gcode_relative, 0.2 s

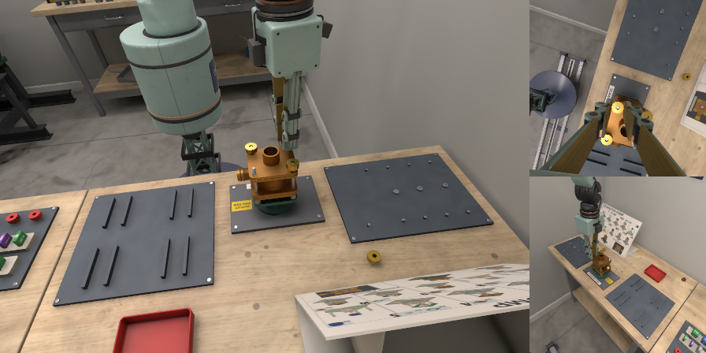R 317 -586 175, 0 -1 -100, 17 -99 1, 26. Camera 234 -1087 563, 4 70 -71, 99 -12 -7

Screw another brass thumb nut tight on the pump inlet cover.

G91 G1 X0.0 Y0.1 Z-0.8 A0.4 B-0.3 C-17.3 S13.7
